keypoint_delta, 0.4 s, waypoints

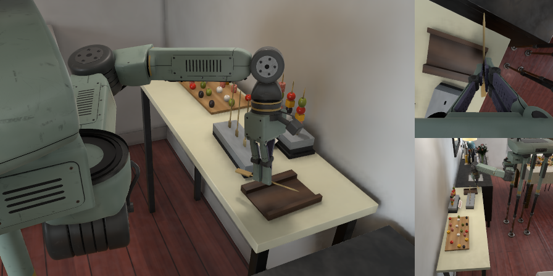R 145 502 662, 6 97 -22, -70 -12 -70, 2. Base. Camera 598, 2 53 85, 100 -4 0

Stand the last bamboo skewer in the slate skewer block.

R446488536589472512605479511 B500500500
